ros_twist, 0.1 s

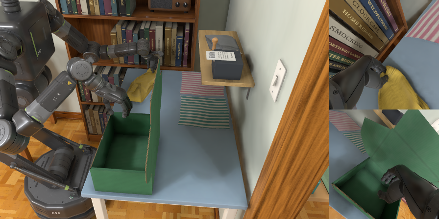R 441 -309 1002, 0 0 -100, 99 11 0, 30, tips 15 24 124, 21 69 125, 4 70 125, -12 70 122, -28 72 109. L 552 362 787, -2 -4 -100, -41 -91 4, 0, tips 16 -43 122, 20 -59 125, 4 -57 125, -13 -54 122, -27 -56 109. Base. Camera 605 -1078 1623, 1 78 -62, 100 0 1

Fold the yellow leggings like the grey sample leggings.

right_twist: {linear: {x: 0.000, y: 0.000, z: 0.000}, angular: {x: 0.00, y: 0.00, z: 0.00}}
right_gripper: {position: 0.030}
right_thumb: {thumb_x: 0.000, thumb_y: 0.000, thumb_z: 0.000}
right_index: {index_x: 0.000, index_y: 0.000, index_z: 0.000}
right_middle: {middle_x: 0.000, middle_y: 0.000, middle_z: 0.000}
right_ring: {ring_x: 0.000, ring_y: 0.000, ring_z: 0.000}
right_little: {little_x: 0.000, little_y: 0.000, little_z: 0.000}
left_twist: {linear: {x: -0.002, y: -0.019, z: 0.060}, angular: {x: 0.10, y: -0.06, z: -0.05}}
left_gripper: {position: 0.000}
left_thumb: {thumb_x: 0.000, thumb_y: 0.000, thumb_z: 0.000}
left_index: {index_x: -0.005, index_y: 0.010, index_z: -0.002}
left_middle: {middle_x: 0.000, middle_y: 0.000, middle_z: 0.000}
left_ring: {ring_x: 0.000, ring_y: 0.000, ring_z: 0.000}
left_little: {little_x: 0.000, little_y: 0.000, little_z: 0.000}
cmd_vel: {linear: {x: 0.000, y: 0.000}, angular: {z: 0.00}}
